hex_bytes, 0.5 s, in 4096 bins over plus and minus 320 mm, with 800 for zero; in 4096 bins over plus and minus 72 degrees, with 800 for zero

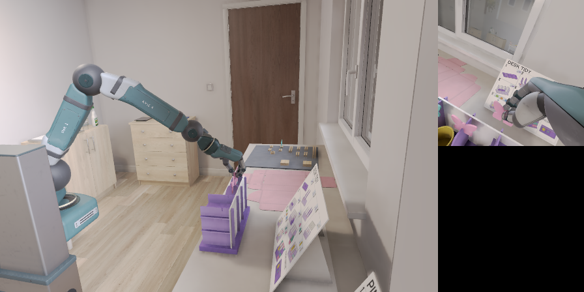R 42 410 1055, 16 93 32, 96 -8 -25, 0, tips 15 39 124, 22 53 125, 4 53 124. Base. Camera 669, -1 28 96, 100 5 0

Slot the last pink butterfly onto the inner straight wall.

7657448BB80081380BFFF800800800800800800800800800802800800
